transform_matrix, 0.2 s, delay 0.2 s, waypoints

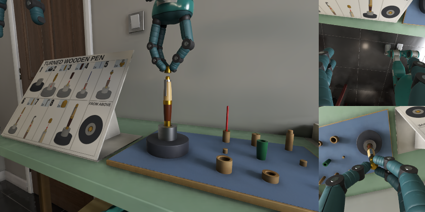R 509 142 990, 6 7 -100, 22 97 8, 4, tips 0 -10 145, 12 10 146, -12 12 147. L 352 390 1057, 0 0 -100, 0 -100 0, 126, tips 0 75 145, 12 -74 147, -12 -74 147. Head 22 7. Camera 177 34 940, 92 37 -12, 37 -93 0
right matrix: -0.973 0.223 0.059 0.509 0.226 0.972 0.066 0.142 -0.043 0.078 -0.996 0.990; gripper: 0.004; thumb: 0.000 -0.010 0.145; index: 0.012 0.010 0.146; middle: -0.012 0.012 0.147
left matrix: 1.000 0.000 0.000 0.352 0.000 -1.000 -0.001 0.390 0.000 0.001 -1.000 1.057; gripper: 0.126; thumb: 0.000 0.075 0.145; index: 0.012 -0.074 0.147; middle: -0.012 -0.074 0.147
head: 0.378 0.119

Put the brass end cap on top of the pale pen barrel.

right matrix: -0.973 0.222 0.062 0.509 0.226 0.971 0.071 0.142 -0.044 0.083 -0.996 0.976; gripper: 0.000; thumb: 0.000 -0.002 0.141; index: 0.012 0.003 0.144; middle: -0.012 0.005 0.144
left matrix: 1.000 0.000 0.000 0.351 0.000 -1.000 0.000 0.390 0.000 0.000 -1.000 1.058
head: 0.367 0.121
